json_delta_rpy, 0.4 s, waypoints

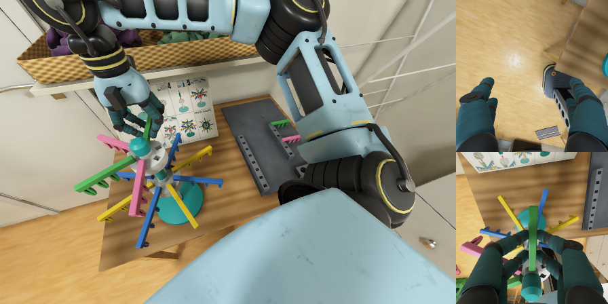R 427 -52 315, -3 -1 -100, -45 -89 2, 6, tips 18 -10 131, 19 12 131, -19 11 130, -19 -11 130. L 353 379 236, 0 0 -100, 0 -100 0, 112, tips 19 66 131, 19 -66 131, -19 -66 131, -19 66 131. Base. Head -38 54. Camera 110 -43 572, 46 -36 -81, -62 -79 0

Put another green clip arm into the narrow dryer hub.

{"right": {"position": {"x": 1.1, "y": -0.4, "z": -2.7}, "grip": 0.00, "thumb": {"thumb_x": 0.0, "thumb_y": 4.0, "thumb_z": -2.0}, "index": {"index_x": 0.0, "index_y": -7.0, "index_z": -3.0}, "middle": {"middle_x": 0.0, "middle_y": -5.0, "middle_z": -2.0}, "ring": {"ring_x": 0.0, "ring_y": 5.0, "ring_z": -2.0}}, "left": {"position": {"x": 0.1, "y": -0.1, "z": 0.1}, "rotation": {"roll": 0.1, "pitch": 0.0, "yaw": 0.0}}}
